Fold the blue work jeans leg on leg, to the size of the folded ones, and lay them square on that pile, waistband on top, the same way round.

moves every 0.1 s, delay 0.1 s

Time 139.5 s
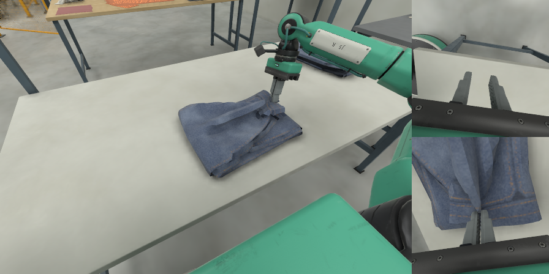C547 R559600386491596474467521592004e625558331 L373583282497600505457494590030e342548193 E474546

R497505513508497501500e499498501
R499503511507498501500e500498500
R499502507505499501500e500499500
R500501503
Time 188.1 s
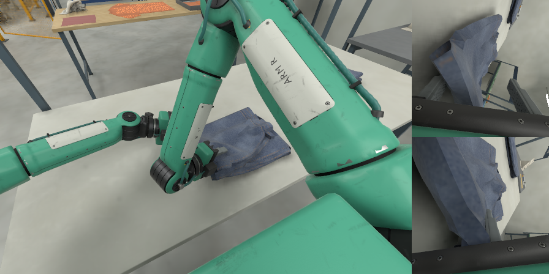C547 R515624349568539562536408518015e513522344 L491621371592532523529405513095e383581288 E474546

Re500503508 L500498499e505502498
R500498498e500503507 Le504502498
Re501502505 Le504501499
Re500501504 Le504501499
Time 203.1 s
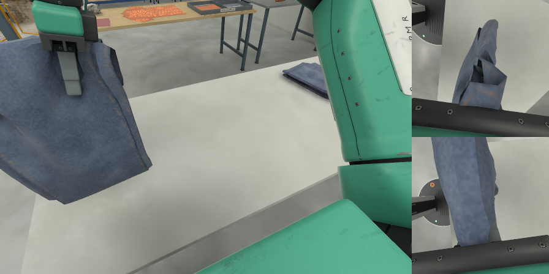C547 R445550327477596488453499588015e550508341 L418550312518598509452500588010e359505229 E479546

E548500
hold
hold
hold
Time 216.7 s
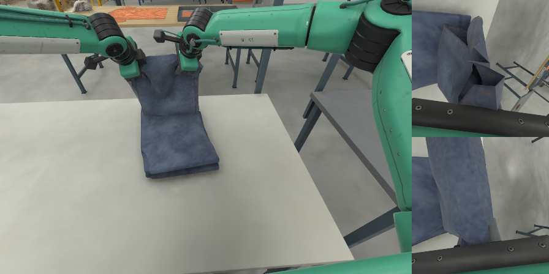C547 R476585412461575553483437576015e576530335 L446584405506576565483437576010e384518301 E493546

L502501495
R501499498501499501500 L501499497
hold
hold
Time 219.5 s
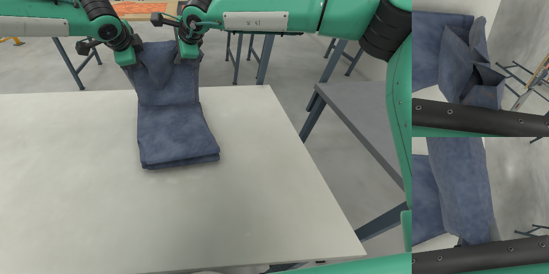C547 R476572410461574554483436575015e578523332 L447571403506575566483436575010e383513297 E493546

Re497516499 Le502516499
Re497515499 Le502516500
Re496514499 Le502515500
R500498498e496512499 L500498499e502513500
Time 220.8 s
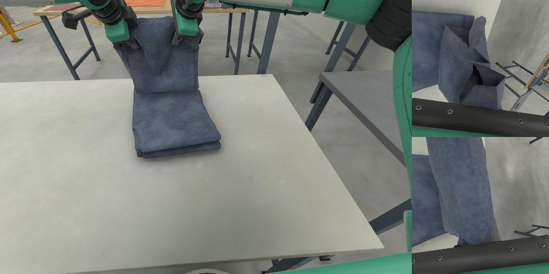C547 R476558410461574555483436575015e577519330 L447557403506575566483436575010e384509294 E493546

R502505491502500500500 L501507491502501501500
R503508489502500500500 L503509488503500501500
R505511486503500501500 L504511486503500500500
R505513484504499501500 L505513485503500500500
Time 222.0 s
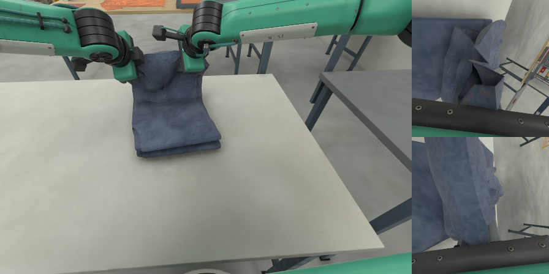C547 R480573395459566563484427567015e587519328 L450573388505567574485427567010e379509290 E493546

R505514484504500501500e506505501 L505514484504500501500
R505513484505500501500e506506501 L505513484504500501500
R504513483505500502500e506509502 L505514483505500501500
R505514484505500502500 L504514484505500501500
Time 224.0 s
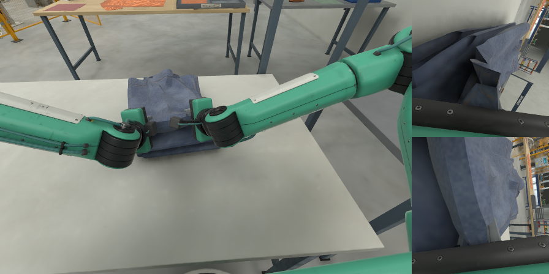C547 R486600369456546577490412547015e596540333 L457600362501547588489412547010e375530301 E493546

R500500499499499500510 L501499499500500500512
R500498500499499500507 L501497500499500501500
R500496501499499499517 L501495501499501501520
R499494503 L501494502499501500500
R499493503500500500516 L500495501499500499512
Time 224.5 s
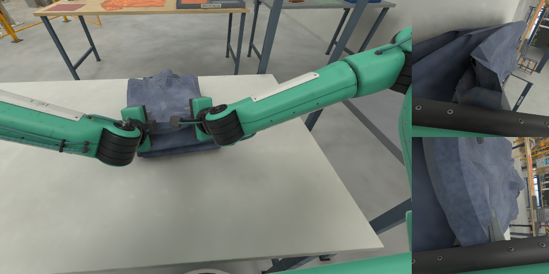C547 R486600370456547576489413547031e596540333 L456599363501547588490412547034e376529301 E493546

R499492502 L500493502
R500494501 L500495500
R500495498 L501496498
R502498493 L502498493
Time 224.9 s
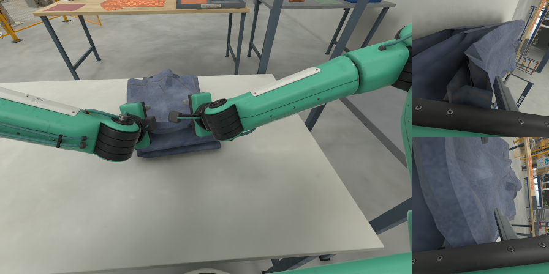C547 R486597371456547576489413548047e596538332 L456597364501548588490413547046e375528300 E493546

R503500488499500500500e500497499 L503500488499500500500
R504501484498500499500 L504501484498500500500
R505501481497500499500 L505501481497500499500e502496500
R505502478495500499500 L505501478495500499500
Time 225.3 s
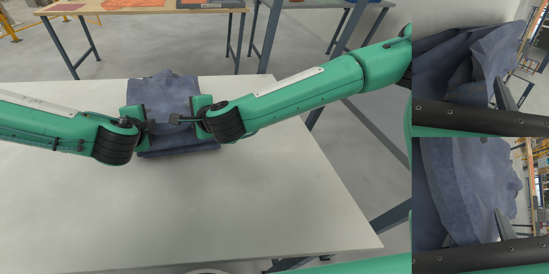C547 R487597367456548576488413549047e596537332 L457597360501549587489413549046e375528300 E493546

R506501477494500499500 L505501476494500499500
R507500477493500498500 L505501475493500498500
R509500477492500498500e505488494 L503501475492500498500
R509499477491500498500 L502501474490500498500
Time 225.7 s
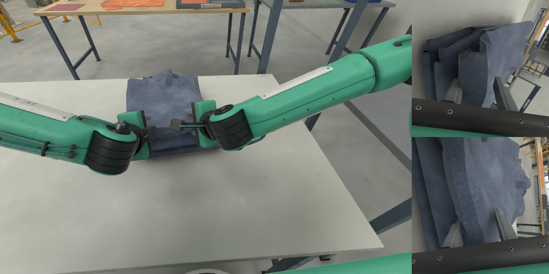C547 R489598358457555571487418556047e598535330 L459598351502555584488417555045e375525299 E493546

R510498476490500497500 L502499474489500497500e495490490
R511497477489500497500 L501497475488500497503
R512495480488500497500 L498494477487500497500
R514492483486500497504 L495491479486500497500
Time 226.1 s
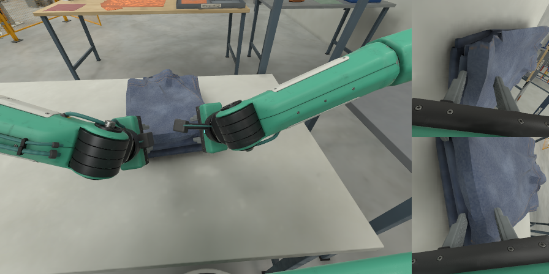C547 R493598348459566563485427567047e601529327 L460598341504567574485427567049e373522295 E493546

R515486487485500496500 L492486482485500497500
R516481490484500496500e517479480 L490481484484500496503
R517475493484500496500 L488475486484500496500
R517471496484500496504 L487472488484500496500
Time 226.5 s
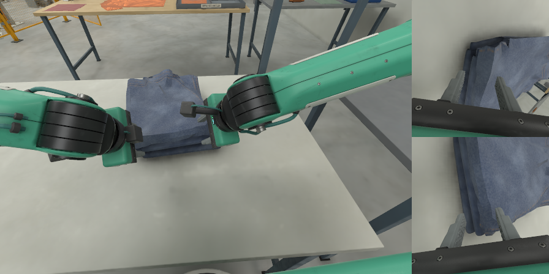C547 R499593343463580548482443580051e608522320 L456592333508581558482443581052e366518284 E493546

R516469498484500496500 L487470491484500496500
R515470500485500497500 L487471494485500496503e488498478
R512476500488499497500 L490476495488500497500e493498486
R509482499491499498500 L493482496492500498500
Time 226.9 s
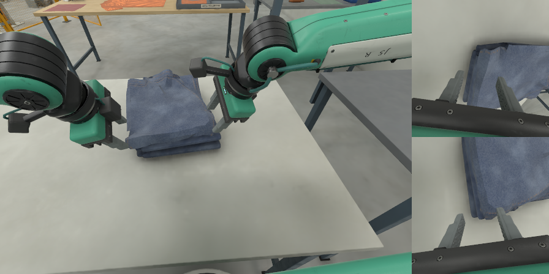C547 R506581342467590529479463591055e615518313 L451581329513591539480463591055e359516273 E493546

R504491499 L496491497496500500500
hold
hold
L501499499500500500500
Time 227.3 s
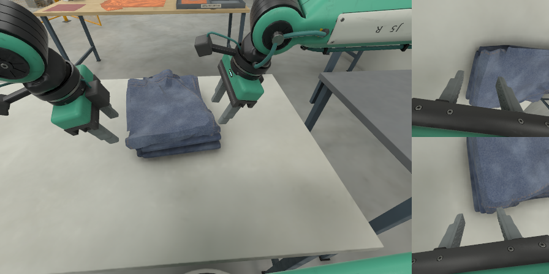C547 R508576342468592521478471593055e616518312 L449576328514594532480471593055e358516270 E493546

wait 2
L500500499
L500501499
R500500499 L499501500
hold
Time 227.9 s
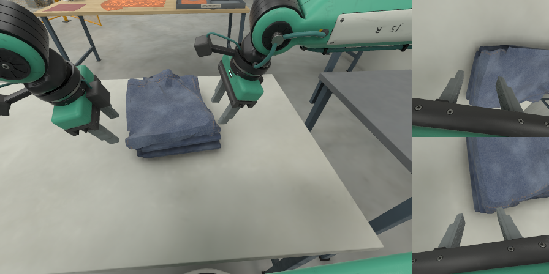C547 R508576342468592521478471593055e616518312 L449577329514594532480471593055e358517271 E493546

L500500499
hold
hold
R498499504500503500500
R496498509499506500497
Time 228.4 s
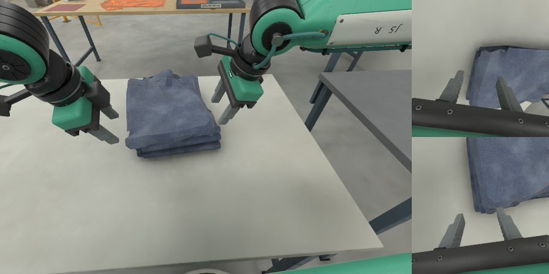C547 R508576342468592521478471593055e616518313 L449577329514594532480471593055e357517271 E493546

R492496516498508500500
R489495521498511500500e483491507
R487495526499514501500
R486494529499516501496
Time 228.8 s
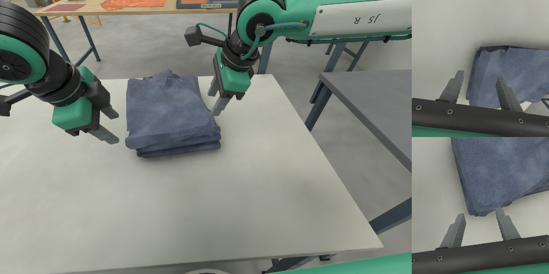C547 R504575350471593523491474596052e611516315 L449577329514594532480471593055e357517270 E493546

R485495531498516501500
R485496531498516502500
R485497531499516502500
R485497530500516502496e473495509
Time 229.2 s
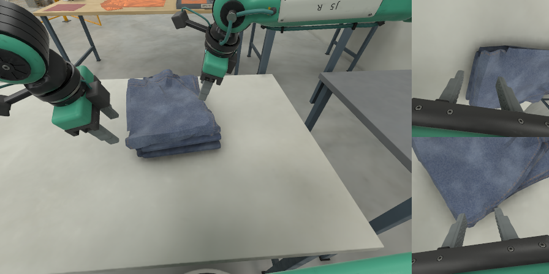C547 R498574363475593526515477596048e601514319 L449577329514594532480471593055e358517270 E493546

R485498529500516502500e473495508
R485498529499517503500e473498509
R486499530499517503500e473500510
R486499530500516503495
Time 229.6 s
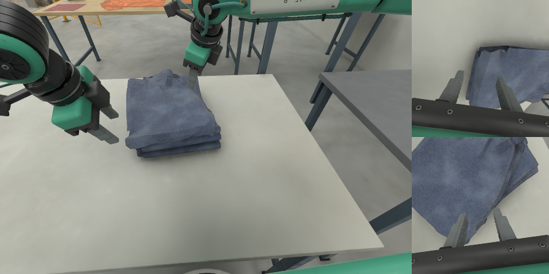C547 R491573378479593531541479589044e587512324 L449577329514594532480471593055e358517270 E493546

R486499529500516504500
R486499528500516504500
R486500528500516504500
R486502528500516504496
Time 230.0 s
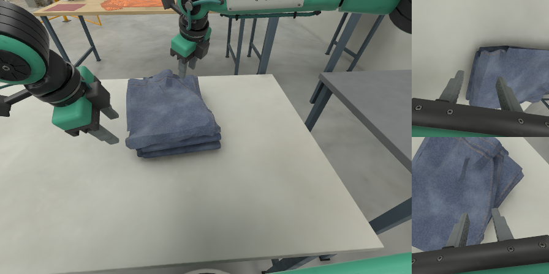C547 R486573389482592534559482579039e579513327 L449577328514594532480471593055e358517270 E493546

R486503528500516504500
R486504527500516504497
R486505526501516505500
R486506527501516505500
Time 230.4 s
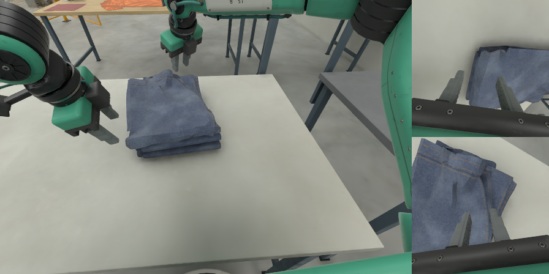C547 R480575401485591538576486563032e568515330 L449577328514594532480471593055e358517270 E493546

R487507527501516505500
R486508527501516505495
R486508526501515506500
R487509525501515506500
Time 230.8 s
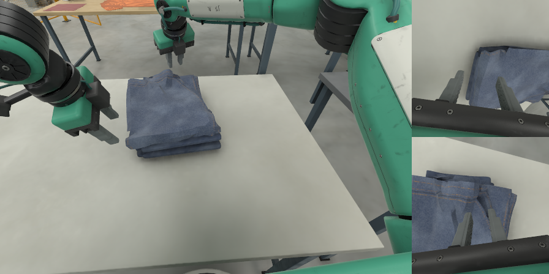C547 R474578413488590542590492544027e556521333 L449577328514594532480471593055e358517270 E493546

R489509523501514505500
R490508520501512505500
R493506514501509504500
R496504509501506503497
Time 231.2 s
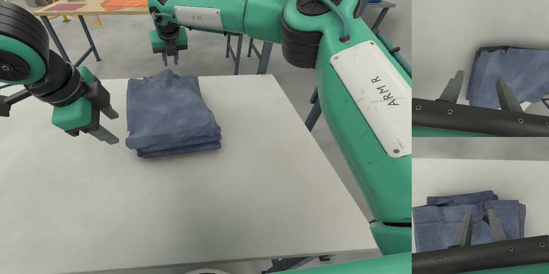C547 R469582422489589544597499526027e544528334 L449577328514594532480471593055e358517270 E493546

R499501504501503501500
R500499501
hold
hold
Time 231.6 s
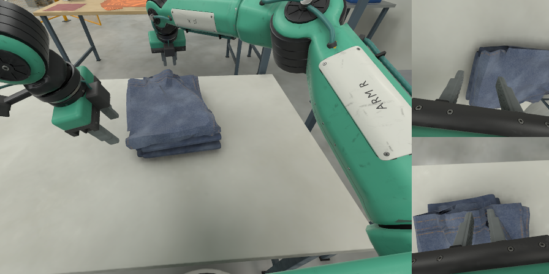C547 R468583424490589545598500522024e541530335 L449577328514594532480471593055e358517270 E493546

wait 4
R502498499
hold
hold
R502499499
hold
R501499499500501501493
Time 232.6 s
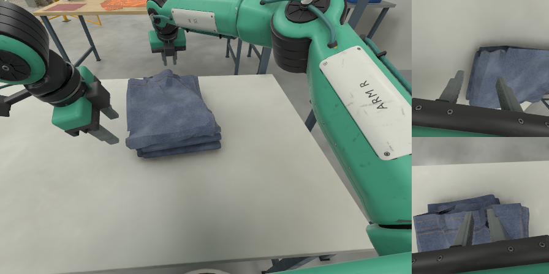C547 R468583424490589545598500522024e541530335 L449577328514594532480471593055e358517270 E493546

R500501498
R499503498500500500500
R499504498
R499505498
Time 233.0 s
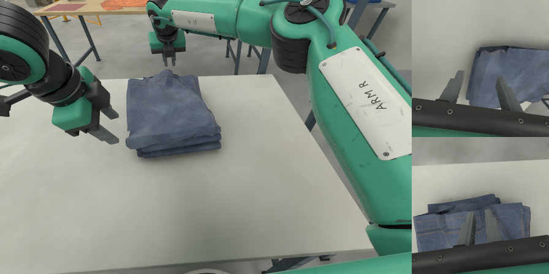C547 R468584424490589545598500522017e541530335 L449577328514594532480471593055e358517270 E493546

R499505498
R499504498501500501500
R499504498
R500504498e496502500
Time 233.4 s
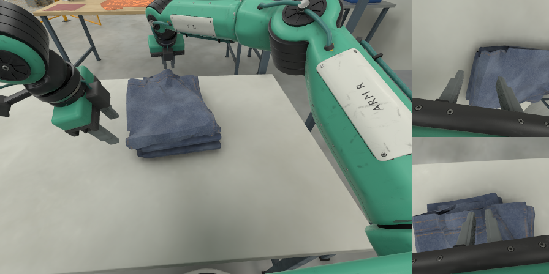C547 R467586424489588546598501522017e540531335 L449577328514594532480471593055e358517270 E493546

R500505498
R501504499
R501505498
R502505499
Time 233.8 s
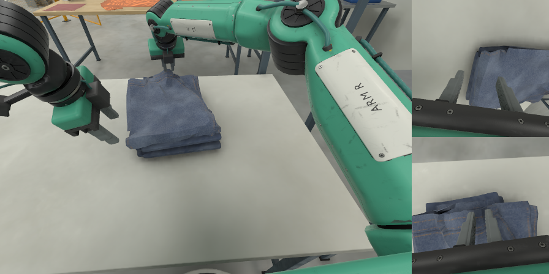C547 R466589424489588546598501522017e540531335 L449577328514594532480471593055e358517270 E493546

R501505499
R501505499
R501504499
R501504499
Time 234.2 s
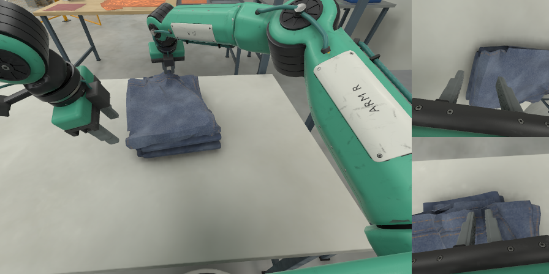C547 R466591424489588546598501522017e540532335 L449577328514594532480471593055e358517270 E493546

R501505499
R501505498
R502505499
R502505499
